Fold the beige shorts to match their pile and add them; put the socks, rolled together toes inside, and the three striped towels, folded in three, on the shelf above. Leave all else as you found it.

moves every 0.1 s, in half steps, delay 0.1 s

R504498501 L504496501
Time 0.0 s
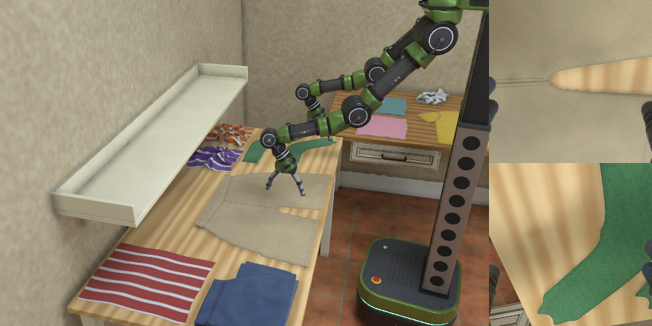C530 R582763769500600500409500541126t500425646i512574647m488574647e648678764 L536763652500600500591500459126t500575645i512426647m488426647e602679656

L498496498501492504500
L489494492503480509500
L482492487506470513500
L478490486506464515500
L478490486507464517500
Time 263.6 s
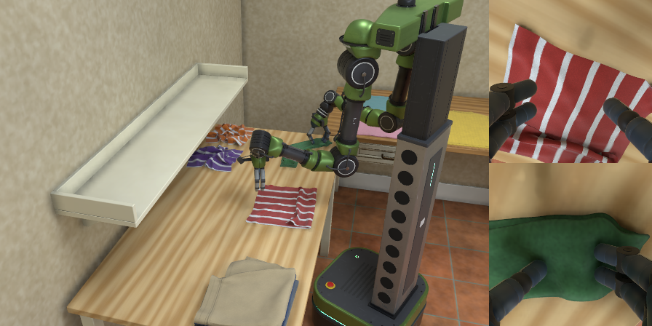C530 R591783793502600500595498530041t500470645i512529646m488529646e664727735 L509755654500600499494501600060t500539645i512462647m488462647e591727646

R496504497t500524491i500481495m500481494
R496504497t500521492i500482495m500482495
R496502497t500513496
R496500499t500506500i500492499m500492499
R496502499t500503501i500495500m500495500
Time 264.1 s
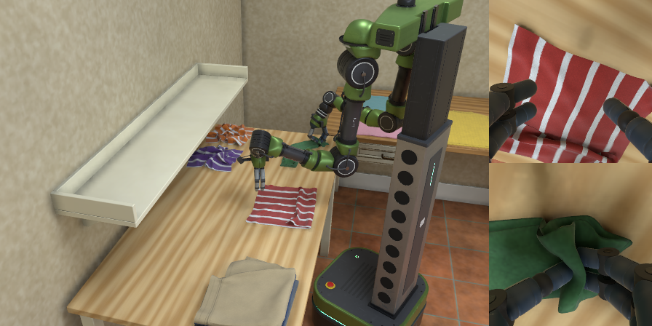C530 R590784793503600500595497530000t500494638i512511642m488510642e664727735 L509755654500600499494501600060t500539645i512462647m488462647e591727646

R494502497t500504500i500494499m500494499
R494504497t500504500i500495499m500494499
R494504497t500507498i500492498m500491498
R496504497
R496506497t500512494i500488495m500487495
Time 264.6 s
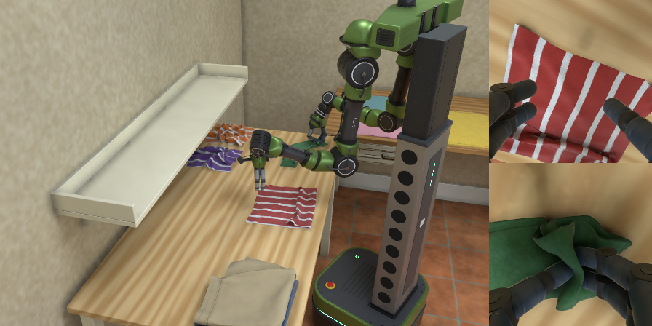C530 R589784793503600501595497530000t500494641i512510644m488510644e664727735 L509755654500600499494501600060t500539645i512462647m488462647e591727646

R494506497t500513494i500487495m500486495
R494504497t500514493i500486494m500486494
R495504495
Rm500485494
hold
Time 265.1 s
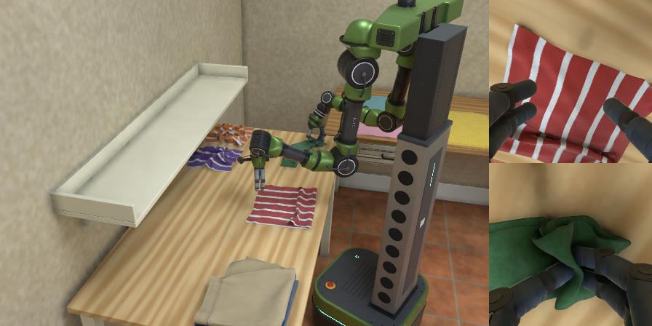C530 R587784793503600501595497530000t500495641i512509644m488509644e663727736 L509755654500600499494501600060t500539645i512462647m488462647e591727646

hold
Rt500514493
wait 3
Ri500486494
hold
hold
R500494498499500506500
R500490498498500512500
R500484498496500516500t500515492
R501482496495500517500i500486494m500485493
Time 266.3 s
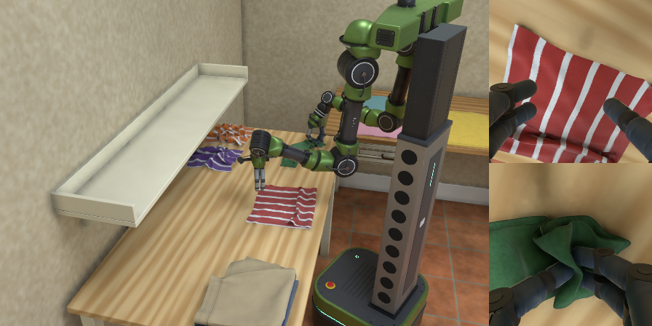C530 R587783792500600500595500530000t500494641i512509644m488509645e664727735 L509755654500600499494501600060t500539645i512462647m488462647e591727646

R501480496492500523500
R500482498491500529500
R498480500491500533500
R496480499491500535500
R496482497488500537500
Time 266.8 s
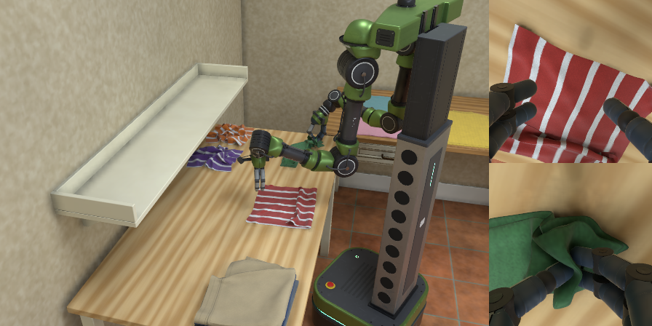C530 R586779792479598494593522529000t500494641i512508644m488508645e667727732 L509755654500600499494501600060t500539645i512462647m488462647e591727646

R496484497488500537500
R496486497488500537500
R496490497488500537500
R496492497488500539500i500486494
R496492497488500539500
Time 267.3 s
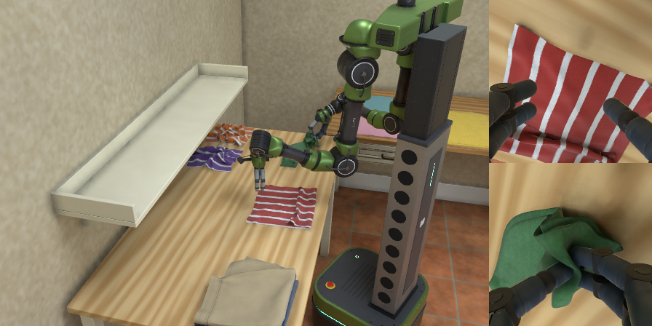C530 R584775791452587485583550526000t500494641i512508644m488508645e669727730 L509755654500600499494501600060t500539645i512462647m488462647e591727646

R496494497488500539500
R496494497488500539500
R496494499488500539500
R496494497488500539500t500516491
R496494497488500539500
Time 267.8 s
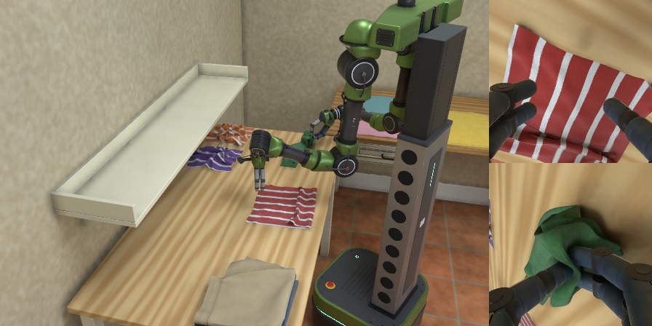C530 R582774790431569479566572521000t500494642i512507644m488507645e669727730 L509755654500600499494501600060t500539645i512462647m488462647e591727646

R496494497490500537500
R496494499494502527500
hold
R500498498497500504500
hold
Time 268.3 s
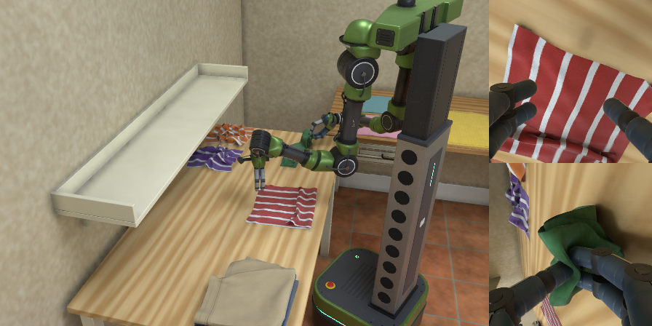C530 R581772790417550475547587515000t500494642i512507644m488507644e667727733 L509755654500600499494501600060t500539645i512462647m488462647e591727646

hold
R506502501500500502500
R512506504499500504500
R514508504499500508500
R516506504
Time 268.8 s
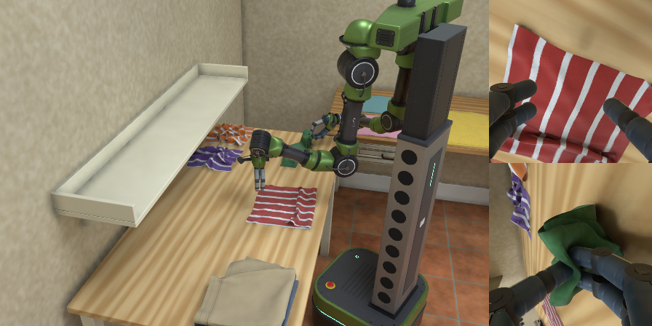C530 R581773790416549475547587514000t500494642i512507644m488507644e667727734 L509755654500600499494501600060t500539645i512462647m488462647e591727646

R514506504
R516506504500498500500
R516508504500498498500
R516508504501500496500
R516508502501500496500
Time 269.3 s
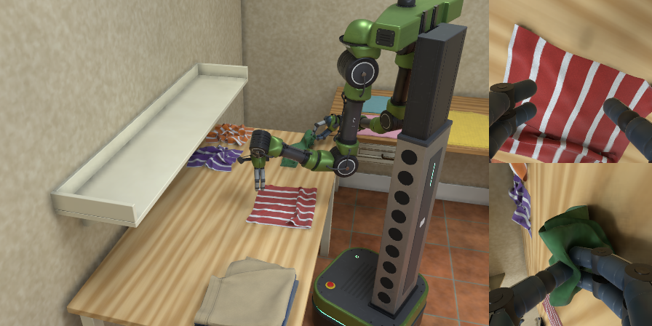C530 R584774792416547474544588514000t500494642i512507644m488507644e667727736 L509755654500600499494501600060t500539645i512462647m488462647e591727646

R516506502501500496500
R516506502501500496500
R514506502501500496500
R510504502
R506502501500500498500
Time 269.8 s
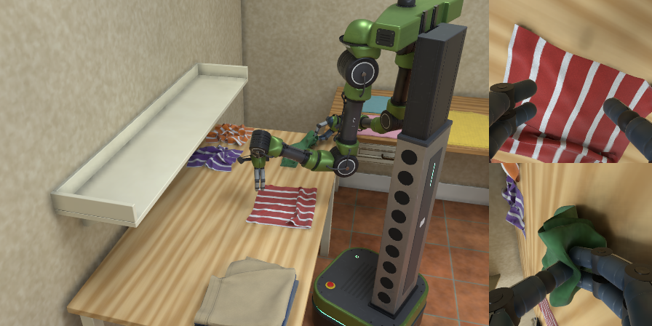C530 R588776792417550474547587515000t500494642i512507644m488507644e667727735 L509755654500600499494501600060t500539645i512462647m488462647e591727646

hold
hold
hold
R508502499502500498500
R512506502503500494500
R516508502503500492500
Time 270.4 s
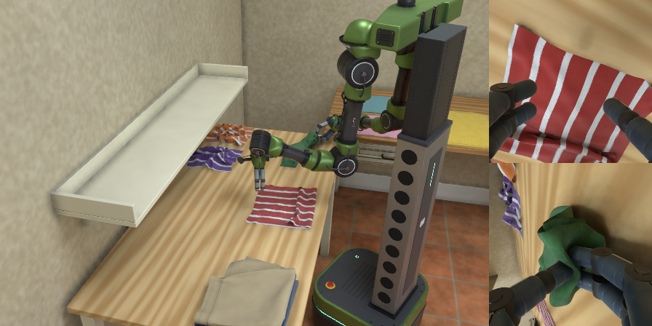C530 R589777793418551475549586515000t500494642i512507644m488507644e667727735 L509755654500600499494501600060t500539645i512462647m488462647e591727646

R517508505503500492500
R517508505503500492500
R517508505503500490500
R516508504504500484500
R516508504505500481500
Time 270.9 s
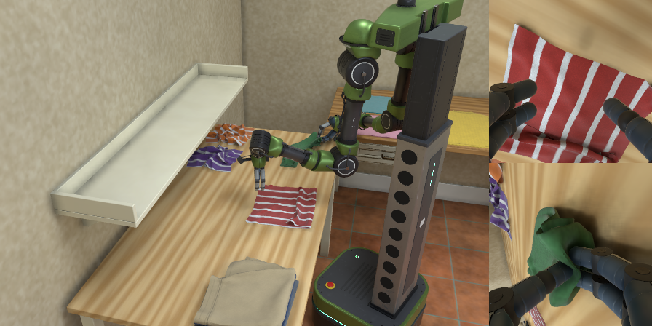C530 R592779794422557476555582517000t500494642i512507644m488507644e667727735 L509755654500600499494501600060t500539645i512462647m488462647e591727646

R514508504508500477500
R514508502508500477500
R506504499508500473500
R500500498509500469500
R494498497511500465500
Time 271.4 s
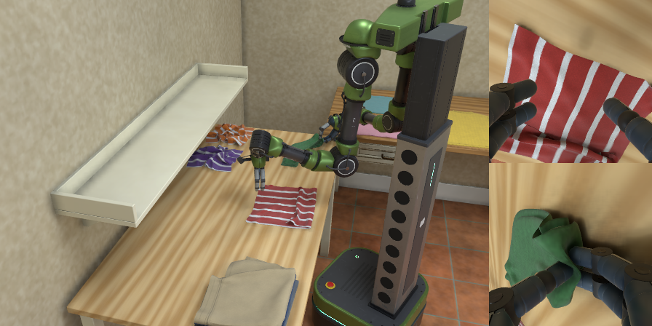C530 R595781794436574480571567522000t500494642i512507644m488507644e668727731 L509755654500600499494501600060t500539645i512462647m488462647e591727646

R494498497511500465500
R495500495511500465500m500486493
R494500497511500465500
R492498497511500465500
R492498497511500465500t500516492
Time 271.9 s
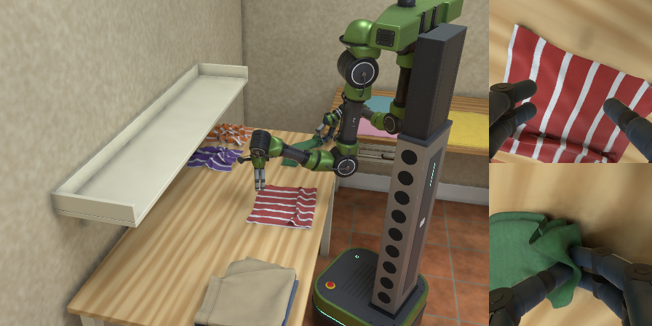C530 R594782794459590487586543527000t500494641i512507645m488507644e669727729 L509755654500600499494501600060t500539645i512462647m488462647e591727646

R496498497509500471500t500510495i500491496m500491496
R502500500508500477500t500498501i500501500m500501500
R506500501504500484500t500488504i500510502m500510502
R506498501504500486500t500488504i500509502m500509502
R506498501504500488500t500484503i500512501m500512501
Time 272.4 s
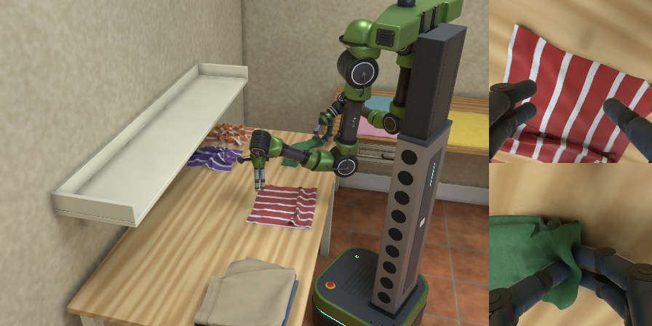C530 R594782794474596492592527529007t500488644i512512646m488512646e669727730 L509755654500600499494501600060t500539645i512462647m488462647e591727646

R506498501503500490500t500489502i500505501m500505501
R508500501503500492500t500487501i500506500m500506500
R508500501503500492500t500490500i500504500m500504500
R508500501503500492500t500490499i500506500m500506500
R508498501t500493499i500505500m500505500
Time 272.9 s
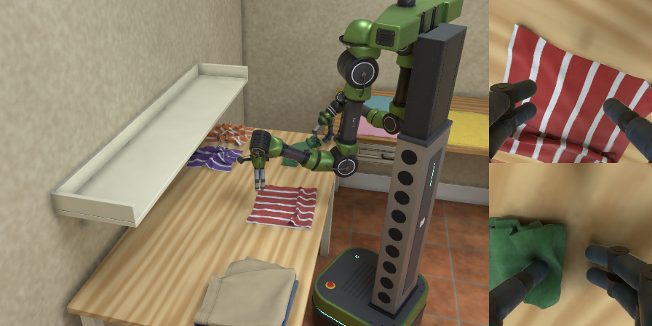C530 R595782795482598494594519529036t500470646i512522647m488522647e668727730 L509755654500600499494501600060t500539645i512462647m488462647e591727646

R508498501501500494500t500500499i500505500m500505500
R508498501t500501500i500506500m500506500
R508500501501500496500t500502500
R508498501503500496500t500499500i500505500m500505500
R508488501
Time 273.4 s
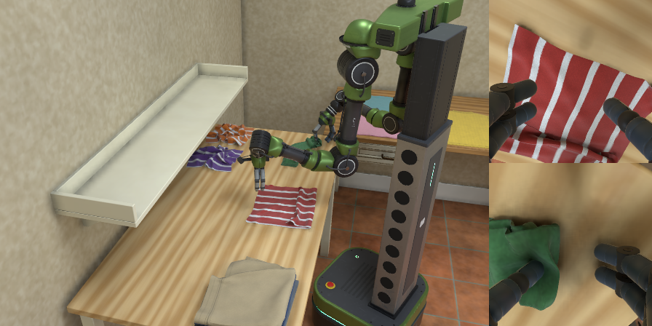C530 R597782795485599495594516529046t500467645i512530647m488530647e668727731 L509755654500600499494501600060t500539645i512462647m488462647e591727646

R506476499
R500466498501500494500
R492464497502500490500
R486462496504500486500
R483464493504500486500t500502500i500498500m500498500
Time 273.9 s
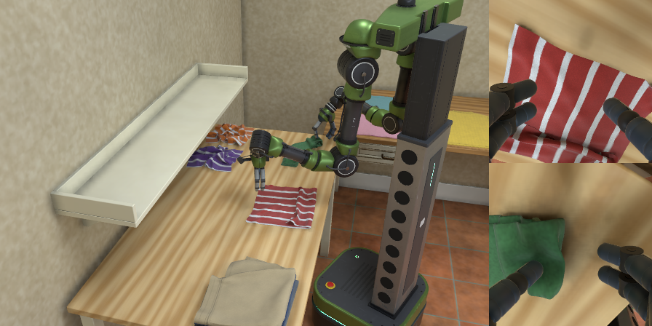C530 R596776795491600497595509530050t500466645i512533647m488533647e668727731 L509755654500600499494501600060t500539645i512462647m488462647e591727646

R469472489504500488500t500503500i500497500m500497500
R454482485503500490500t500502500i500498500m500498500
R442488481503500492500t500504499i500496499m500496499
R442490481503500492500t500500501i500500499m500500499
R460494486i500501500m500501500
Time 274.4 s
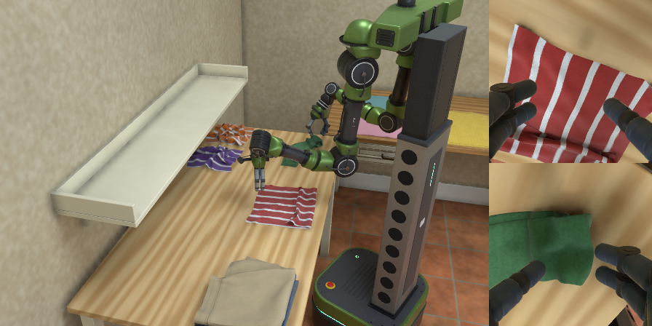C530 R587772792499600500595501530043t500469645i512529646m488529646e664727735 L509755654500600499494501600060t500539645i512462647m488462647e591727646

Rt500499501
hold
hold
R496510497500500498500t500502499
R487520494501500494500t500505499i500497500m500497500
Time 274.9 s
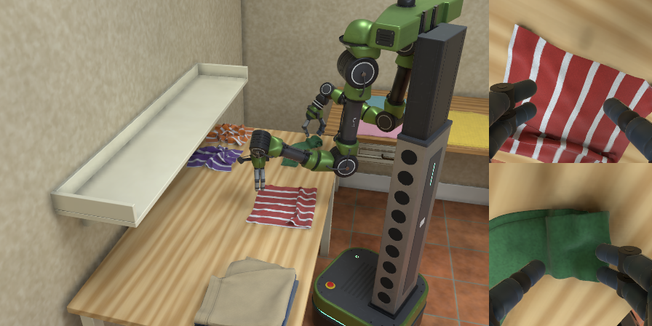C530 R584771791500600500595500530045t500468646i512531647m488531646e662727736 L509755654500600499494501600060t500539645i512462647m488462647e591727646

R481528493502500490500t500501500i500498500m500498500
R479528493502502490500t500503500i500497500m500498500
R487526494t500499500i500499500
R496522497503500496500t500499500i500501500
R500518498i500501500
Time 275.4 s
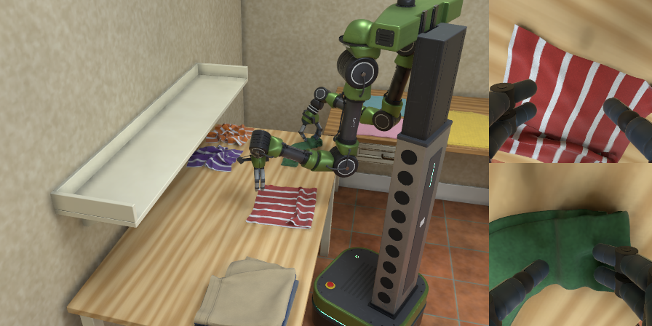C530 R580778790507600501595493529041t500471645i512528647m488529646e659726738 L509755654500600499494501600060t500539645i512462647m488462647e591727646

R502518500
R502518500500500498500
R502516500
R502510500
Rm500501500
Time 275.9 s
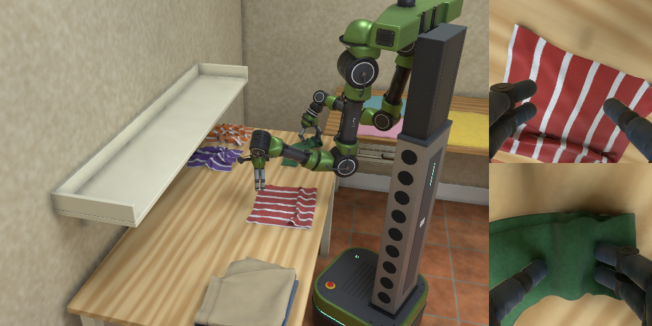C530 R580782790508600502595492529041t500470645i512529647m488529646e658726738 L509755654500600499494501600060t500539645i512462647m488462647e591727646

hold
R502500498
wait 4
R502502500
R502504500
hold
hold
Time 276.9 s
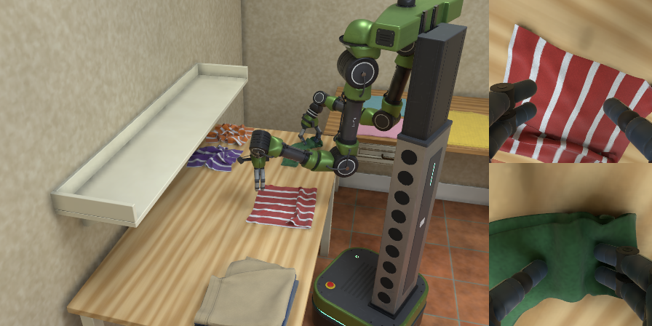C530 R580782790508600502595492529042t500470645i512529647m488529646e658726738 L509755654500600499494501600060t500539645i512462647m488462647e591727646

R502504500m500500501
Rt500503500i500498500m500498500
R500504498t500509498i500493499m500493499
R498502498t500517495i500487497m500487497
R496504497t500524490i500480494m500481494
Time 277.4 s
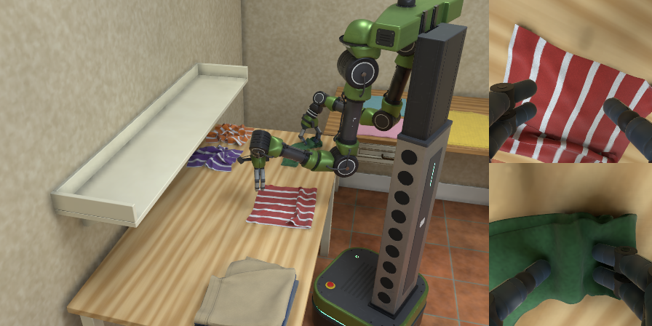C530 R580782790508600502595491529033t500476644i512526646m488526646e658726738 L509755654500600499494501600060t500539645i512462647m488462647e591727646

Rt500521492i500481495m500482495
R496502497t500512496i500488497m500488497
R496502497t500507499i500492499
R496502497t500506499i500493499m500493499
R496504497t500508498i500491498m500491498
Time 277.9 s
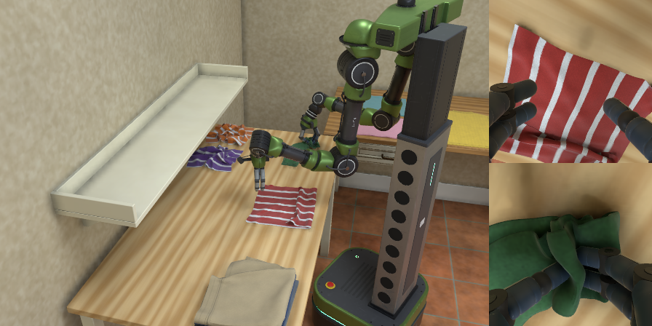C530 R579783789508600502595492529005t500491640i512512644m488513644e658726739 L509755654500600499494501600060t500539645i512462647m488462647e591727646

R496504497
R496504497t500513494i500487495m500487495
R496504497
Rt500514493i500486495m500485495
R498506498
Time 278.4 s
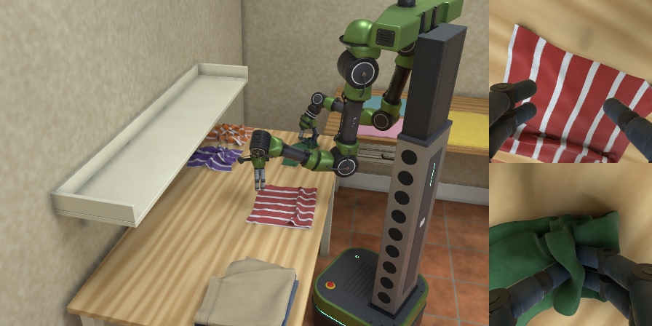C530 R577783789508600502595492529003t500492641i512512644m488513644e657726739 L509755654500600499494501600060t500539645i512462647m488462647e591727646

R498506498t500515493
R496504497i500485494m500485494
hold
R500506498
hold
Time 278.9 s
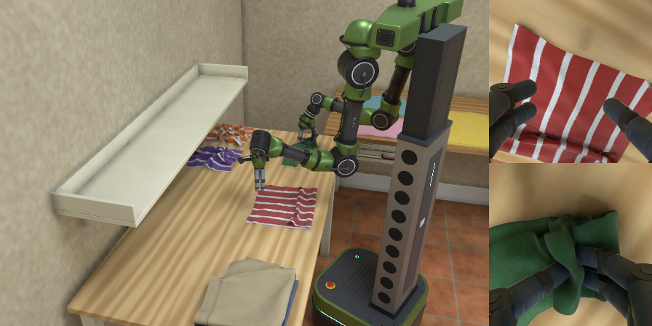C530 R577783789508600502595492529003t500492641i512511645m488512645e657726739 L509755654500600499494501600060t500539645i512462647m488462647e591727646

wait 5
R500488498497500510500
R500478498495500519500
R498476498491500529500t500516492
R499478496489500535500m500484494
R498480498488500539500
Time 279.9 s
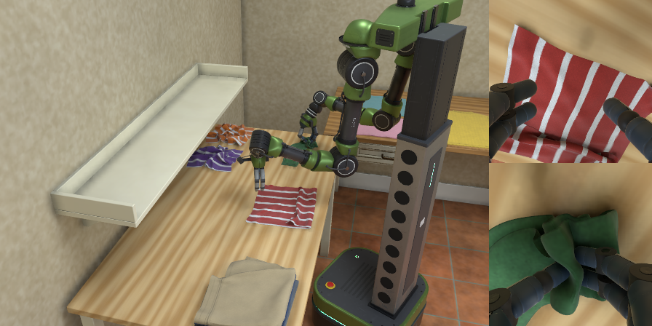C530 R576780788496600499595504529003t500492642i512511645m488512645e660727737 L509755654500600499494501600060t500539645i512462647m488462647e591727646

R498482498488500541500
R498482498488500541500
R498484498488500541500t500517491
R496488499488500539500i500485494
R498492500488500539500
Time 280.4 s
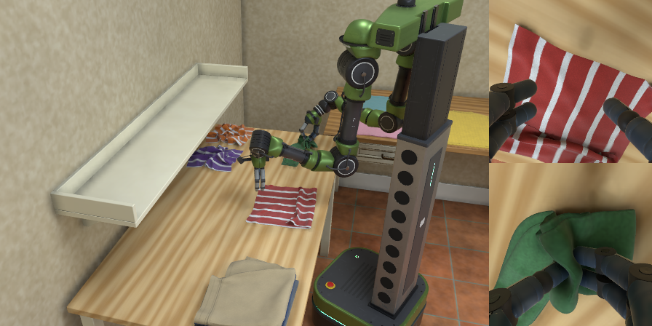C530 R574776788469595490590532528002t500491642i512510645m488511645e665727734 L509755654500600499494501600060t500539645i512462647m488462647e591727646

R498494500488500539500
R498496498488500541500
R496498497488500541500t500518491
R496496497488500541500
R498496498488500539500m500485493
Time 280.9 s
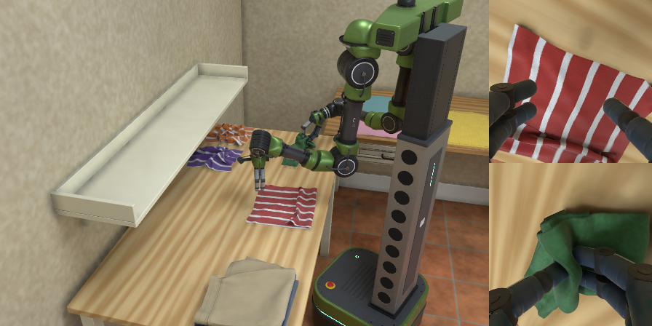C530 R572775787440578481574563523002t500491642i512509645m488511645e667727732 L509755654500600499494501600060t500539645i512462647m488462647e591727646

R498496498488500539500
R496498497488500539500
R496498497488500541500
R496498499488500541500
R496496499488502537500
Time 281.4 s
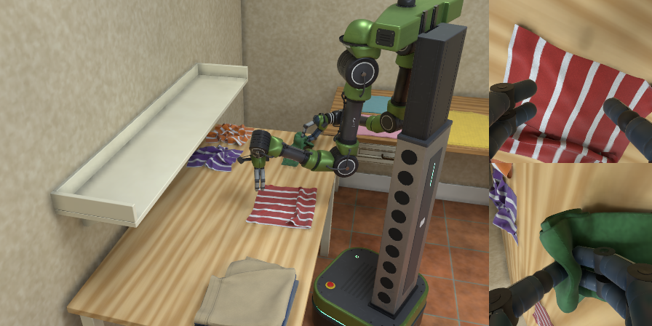C530 R571774787420554474551584516002t500491643i512509645m488511645e666727735 L509755654500600499494501600060t500539645i512462647m488462647e591727646

R498498500492502525500
hold
hold
hold
hold
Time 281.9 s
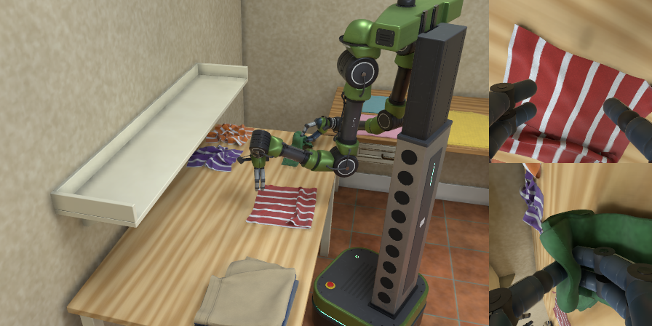C530 R570773787413541473539591512002t500491643i512509645m488510645e664727738 L509755654500600499494501600060t500539645i512462647m488462647e591727646

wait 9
R500496498
R498484498503498492500
R494472497507498483500
R492462497508500475500
R493460495508500473500
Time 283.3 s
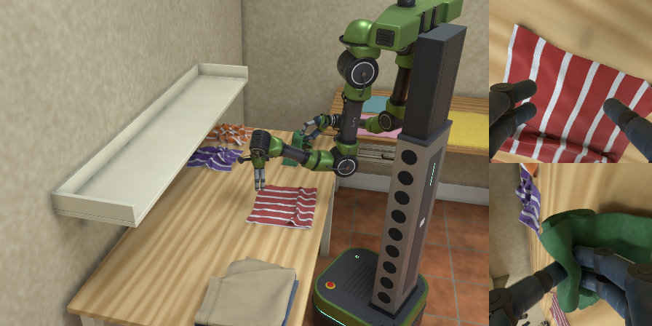C530 R569770787416547473545588514002t500491643i512509645m488510645e665727736 L509755654500600499494501600060t500539645i512462647m488462647e591727646

R493460495508500473500
R492460497510500473500
R492460497508500473500i500485493
R492460497508500473500
R492458497508502475500
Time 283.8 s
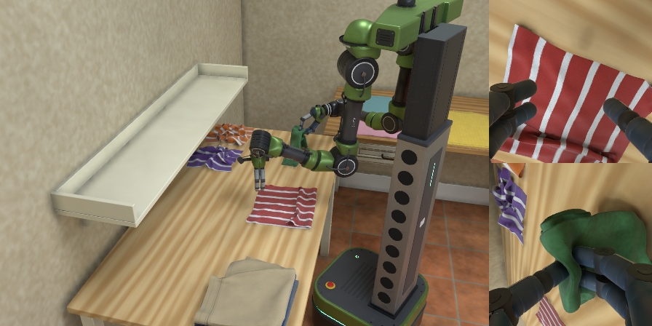C530 R567761786430568477565574520002t500491642i512510645m488511645e667727732 L509755654500600499494501600060t500539645i512462647m488462647e591727646

R492460499510502475500
R494472499
R498486500503500492500m500484493
hold
hold
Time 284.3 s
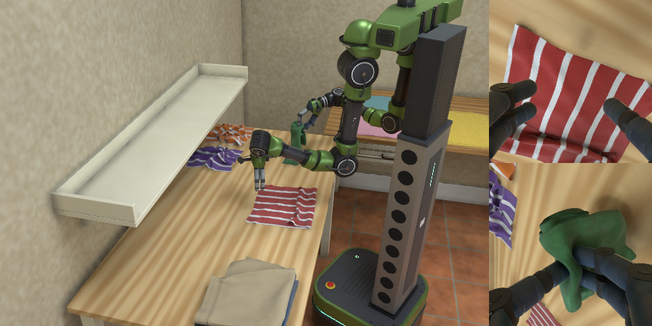C530 R566757786438576481573565522002t500492642i512510645m488511645e667727732 L509755654500600499494501600060t500539645i512462647m488462647e591727646

hold
R502498498
hold
hold
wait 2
R510506502499500504500
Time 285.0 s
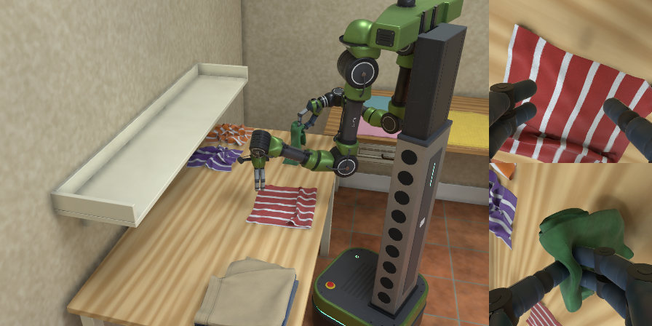C530 R566756786438576481573565522002t500492642i512510645m488511645e667727732 L509755654500600499494501600060t500539645i512462647m488462647e591727646

R518514503497500506500
R523520506497500510500
R523520506497500510500
R523520506497500510500
R523520506497500510500
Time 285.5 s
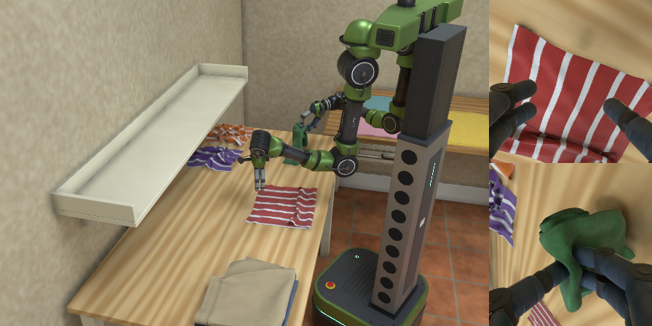C530 R570760787433572479569570521002t500492642i512510645m488511645e668727731 L509755654500600499494501600060t500539645i512462647m488462647e591727646

R523520506497500510500
R523520508498500510500
R525518506499500508500
R527516506
R527514506
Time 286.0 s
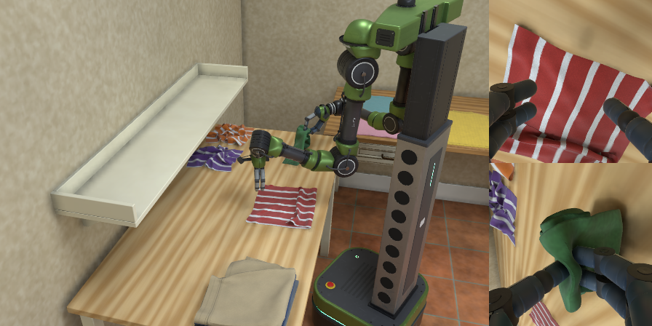C530 R575765788429567478564574520002t500492642i512510645m488511645e669727730 L509755654500600499494501600060t500539645i512462647m488462647e591727646

R527514508500498502500
R529514509
R529514509500500502500
R529514507498500502500
R529514507
